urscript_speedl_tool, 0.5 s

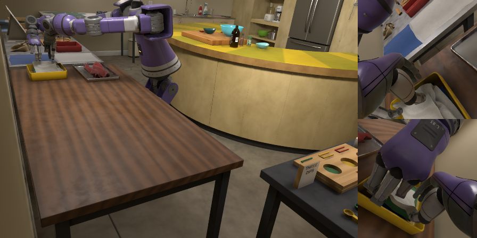R -807 438 1690, 0 99 -15, 51 -13 -85, 34, tips 15 22 125, 24 71 126, 7 72 125, -10 40 66. L -736 436 1730, -1 99 -15, 51 -12 -85, 35, tips 15 -22 125, 24 -72 125, 6 -72 125, -10 -40 66. Base. Camera 1409, 3 41 91, 100 -8 0

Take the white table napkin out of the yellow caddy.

speedl(in_tool([0.003, 0.004, 0.023, 0.15, 0.03, -0.01]), a=5) # right
rq_move(163) # right
set_thumb([0.000, 0.000, 0.000]) # right
set_index([0.000, 0.000, 0.000]) # right
set_middle([0.000, 0.000, 0.000]) # right
set_ring([0.000, 0.000, 0.000]) # right
speedl(in_tool([-0.001, 0.001, 0.025, 0.17, 0.03, -0.01]), a=5) # left
rq_move(162) # left
set_thumb([0.000, 0.000, 0.000]) # left
set_index([0.000, 0.000, 0.000]) # left
set_middle([0.000, 0.000, 0.000]) # left
set_ring([0.000, 0.000, 0.000]) # left
set_base([0.000, 0.000, 0.000])
